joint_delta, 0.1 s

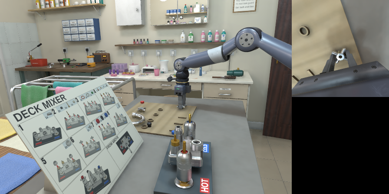R joints 19 71 35 0 74 -9, 676 -209 27, 0 0 -100, -17 -99 0, 36. Torso joints 529. Base. Camera 473 920 416, 33 -90 -28, -94 -33 -4

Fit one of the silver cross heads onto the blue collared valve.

R500502496500503500493 B500500500
